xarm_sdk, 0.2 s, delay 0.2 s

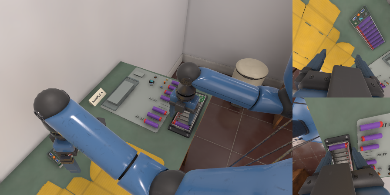R 324 -196 57, 0 0 -100, 99 -16 0, 67. L 571 110 148, 0 0 -100, 33 -94 0, 94. Camera 261 310 717, 26 -62 -74, -93 -35 -3
right.set_servo_cartesian([324.4, -195.9, 57.4, 179.9, 0.1, 80.8])
right.set_gripper_position(606)
left.set_servo_cartesian([571.1, 109.7, 147.8, -179.7, 0.0, 19.4])
left.set_gripper_position(850)

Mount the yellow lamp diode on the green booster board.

right.set_servo_cartesian([371.4, -281.8, 59.9, 179.9, 0.0, 69.9])
right.set_gripper_position(266)
left.set_servo_cartesian([571.4, 109.5, 147.6, -179.7, 0.0, 19.4])
